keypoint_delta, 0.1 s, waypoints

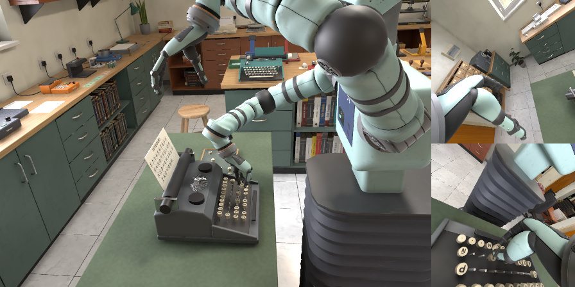R 47 651 955, -6 100 4, 82 7 -56, 3, tips 13 28 104, 13 51 106, 6 37 59. L -83 202 663, 0 100 0, 92 0 39, 81, tips 13 10 103, 18 -89 104, 3 -90 105. Base. Camera 746, -3 46 89, 100 7 0

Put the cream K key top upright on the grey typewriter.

R500500500504500497496500503t501506498i501494498m500500498 L500500500500500499500500499 B500500500
